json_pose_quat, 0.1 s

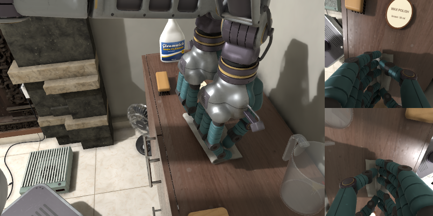R 580 -545 50, -1 2 -100, -81 59 2, 2, tips 0 -19 232, 37 1 233, 0 11 235, -37 5 233. L 665 -428 50, -2 2 -100, 81 -58 -3, 0, tips 0 16 231, 37 -4 233, 0 -12 236, -37 -2 233. Camera 97 -714 631, 58 46 -67, 59 -81 -4
{"right": {"position": [0.580, -0.545, 0.050], "rotation": [0.000, 0.454, -0.891, -0.009], "gripper": 0.002, "thumb": [0.000, -0.019, 0.232], "index": [0.037, 0.001, 0.233], "middle": [0.000, 0.011, 0.235], "ring": [-0.037, 0.005, 0.233]}, "left": {"position": [0.665, -0.428, 0.050], "rotation": [0.014, -0.890, -0.456, 0.004], "gripper": 0.000, "thumb": [0.000, 0.016, 0.231], "index": [0.037, -0.004, 0.233], "middle": [0.000, -0.012, 0.236], "ring": [-0.037, -0.002, 0.233]}}

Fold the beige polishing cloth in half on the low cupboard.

{"right": {"position": [0.580, -0.545, 0.049], "rotation": [0.001, 0.454, -0.891, -0.010], "gripper": 0.000, "thumb": [0.000, -0.011, 0.229], "middle": [0.000, 0.004, 0.232]}, "left": {"position": [0.666, -0.428, 0.050], "rotation": [0.013, -0.890, -0.456, 0.004], "thumb": [0.000, 0.009, 0.228], "index": [0.037, -0.005, 0.232], "middle": [0.000, -0.004, 0.233], "ring": [-0.037, -0.002, 0.232]}}
